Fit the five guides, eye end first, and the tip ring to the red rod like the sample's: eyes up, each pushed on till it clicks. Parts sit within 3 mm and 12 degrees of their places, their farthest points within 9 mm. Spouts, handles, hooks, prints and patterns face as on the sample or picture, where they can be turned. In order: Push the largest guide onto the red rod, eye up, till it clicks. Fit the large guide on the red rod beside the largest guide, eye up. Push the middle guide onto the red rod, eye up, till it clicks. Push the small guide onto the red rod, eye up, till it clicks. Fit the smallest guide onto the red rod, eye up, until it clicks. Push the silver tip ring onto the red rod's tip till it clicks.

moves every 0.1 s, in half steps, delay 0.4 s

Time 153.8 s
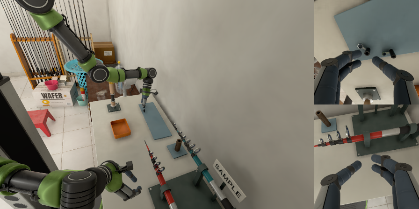C537 R491641316561578516528498404020t500481645i512518646m488517647e378606309 L490674478488598514497513401021t500520645i512482646m488482646e427596441

Li500504500
Lt500496500i500504500m500504500
Lt500496500i500504500m500505500
Li500504500
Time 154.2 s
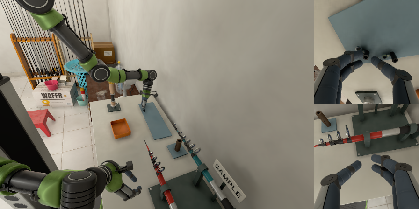C537 R491641316561578516528498404020t500481645i512518646m488517647e378606309 L490677478488598514495513401014t500517645i512485646m488486646e429596442

Lt500502500i500499500m500505500
Lt500501500i500501500m500502500
Lt500496499i500503499m500502499
Lt500491497i500507498m500504498
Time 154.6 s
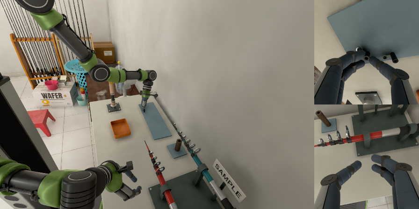C537 R491641316561578516528498404020t500481645i512518646m488517647e378606309 L490678478488598514494513401006t500513645i512488647m488491647e429595442

Lt500489496i500509497m500506497
Li500509496
Li500511496m500504498
Lt500497499i500508497m500499500
